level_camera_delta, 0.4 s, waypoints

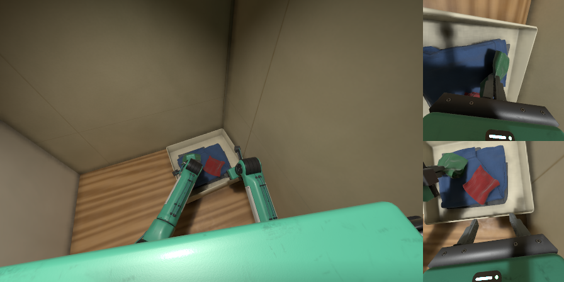R 111 744 379, -18 92 35, 89 0 45, 72. L -117 820 483, -15 79 60, -19 -62 76, 3. Base. Head -9 52. Camera 922, 0 79 62, 100 0 0

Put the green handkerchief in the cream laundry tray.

L502507491502500501501 B500500500 E501501
